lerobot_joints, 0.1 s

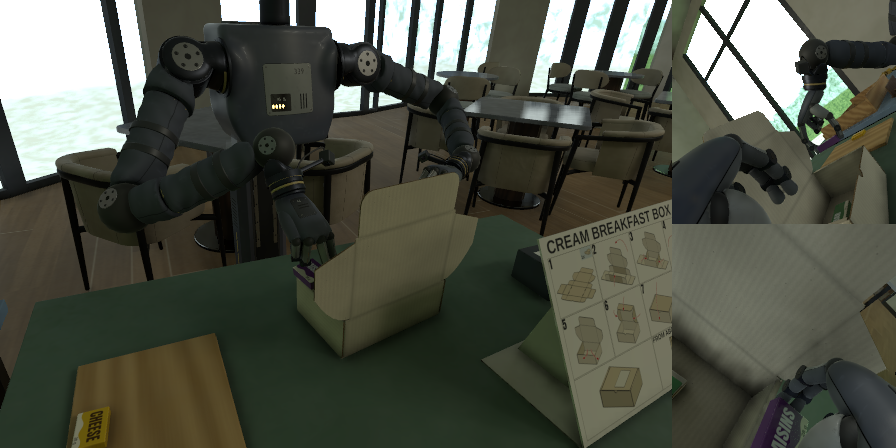R joints 33 34 -42 122 24 -92 46, 500 -144 915, 0 0 -100, 100 8 0, 55, tips 16 13 124, 23 83 125, 6 83 125, -10 43 56, -22 42 51. L joints 10 73 -38 114 -17 34 72, 420 179 941, 26 -66 -71, -26 66 -71, 27, tips 15 -26 124, 24 -67 125, 7 -68 125, -10 -40 66, -22 -39 60. Torso joints 709. Base. Camera 1042 -454 1311, -75 49 -44, 53 85 3
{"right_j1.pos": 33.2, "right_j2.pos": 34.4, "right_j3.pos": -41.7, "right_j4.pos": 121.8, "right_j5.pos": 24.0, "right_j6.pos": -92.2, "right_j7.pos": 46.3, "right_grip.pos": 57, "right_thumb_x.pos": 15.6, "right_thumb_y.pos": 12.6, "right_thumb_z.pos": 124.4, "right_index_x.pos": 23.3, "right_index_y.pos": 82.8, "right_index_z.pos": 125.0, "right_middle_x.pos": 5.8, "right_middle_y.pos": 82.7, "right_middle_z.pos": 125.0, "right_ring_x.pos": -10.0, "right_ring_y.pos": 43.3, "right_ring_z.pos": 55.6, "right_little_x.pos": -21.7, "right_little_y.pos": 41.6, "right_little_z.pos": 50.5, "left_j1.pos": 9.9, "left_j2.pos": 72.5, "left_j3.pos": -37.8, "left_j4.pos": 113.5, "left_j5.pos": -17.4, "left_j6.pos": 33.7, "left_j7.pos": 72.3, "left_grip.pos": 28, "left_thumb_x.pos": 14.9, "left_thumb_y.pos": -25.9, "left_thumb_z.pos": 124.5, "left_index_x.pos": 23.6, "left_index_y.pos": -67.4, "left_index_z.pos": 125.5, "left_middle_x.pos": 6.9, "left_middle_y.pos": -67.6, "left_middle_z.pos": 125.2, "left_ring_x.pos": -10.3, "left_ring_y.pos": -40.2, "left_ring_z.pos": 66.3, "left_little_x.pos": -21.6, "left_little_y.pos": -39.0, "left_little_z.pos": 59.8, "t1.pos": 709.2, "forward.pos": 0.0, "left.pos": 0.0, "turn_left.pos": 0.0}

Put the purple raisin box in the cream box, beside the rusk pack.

{"right_j1.pos": 34.5, "right_j2.pos": 27.4, "right_j3.pos": -46.4, "right_j4.pos": 117.3, "right_j5.pos": 18.7, "right_j6.pos": -92.5, "right_j7.pos": 47.8, "right_grip.pos": 42, "right_thumb_x.pos": 16.2, "right_thumb_y.pos": 23.8, "right_thumb_z.pos": 123.4, "right_index_x.pos": 22.8, "right_index_y.pos": 76.5, "right_index_z.pos": 124.6, "right_middle_x.pos": 5.8, "right_middle_y.pos": 77.2, "right_middle_z.pos": 124.2, "right_ring_x.pos": -10.3, "right_ring_y.pos": 42.8, "right_ring_z.pos": 55.8, "right_little_x.pos": -20.9, "right_little_y.pos": 40.8, "right_little_z.pos": 51.1, "left_j1.pos": 9.9, "left_j2.pos": 72.5, "left_j3.pos": -37.8, "left_j4.pos": 113.6, "left_j5.pos": -17.3, "left_j6.pos": 33.8, "left_j7.pos": 72.2, "left_grip.pos": 28, "left_thumb_x.pos": 15.0, "left_thumb_y.pos": -25.8, "left_thumb_z.pos": 124.5, "left_index_x.pos": 23.6, "left_index_y.pos": -67.3, "left_index_z.pos": 125.5, "left_middle_x.pos": 7.0, "left_middle_y.pos": -67.6, "left_middle_z.pos": 125.5, "left_ring_x.pos": -10.4, "left_ring_y.pos": -40.1, "left_ring_z.pos": 66.1, "left_little_x.pos": -21.1, "left_little_y.pos": -39.2, "left_little_z.pos": 59.3, "t1.pos": 709.2, "forward.pos": 0.0, "left.pos": 0.0, "turn_left.pos": 0.0}
